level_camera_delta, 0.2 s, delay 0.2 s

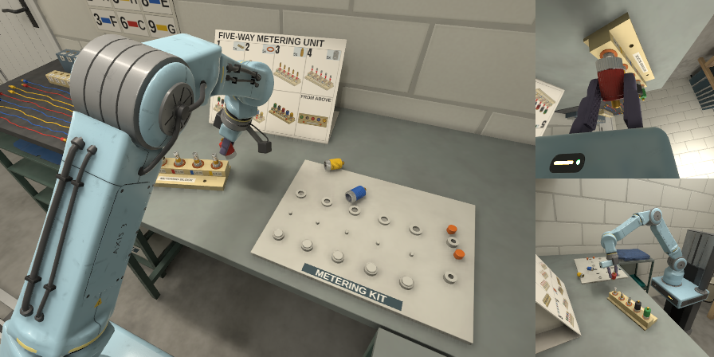R -132 468 582, -41 91 5, -34 -10 -93, 28. Base. Camera 599, -4 70 71, 100 5 0

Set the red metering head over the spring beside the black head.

R404501527515495525491 B500500500
